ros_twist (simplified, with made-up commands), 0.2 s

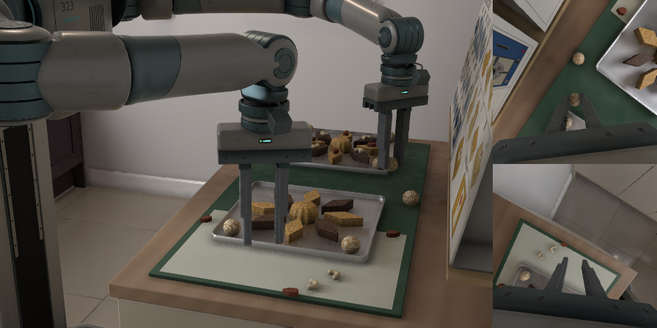R 574 -282 94, 0 0 -100, -93 -37 -1, 35. L 711 193 63, 0 0 -100, -71 -70 0, 29. Base. Camera 815 -1119 518, -29 90 -34, 95 31 0

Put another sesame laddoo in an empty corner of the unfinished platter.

right_twist: {linear: {x: 0.000, y: 0.000, z: 0.000}, angular: {x: 0.00, y: 0.00, z: 0.00}}
right_gripper: {position: 0.035}
left_twist: {linear: {x: -0.053, y: -0.240, z: 0.003}, angular: {x: 0.00, y: 0.00, z: 0.00}}
left_gripper: {position: 0.026}
cmd_vel: {linear: {x: 0.000, y: 0.000}, angular: {z: 0.00}}
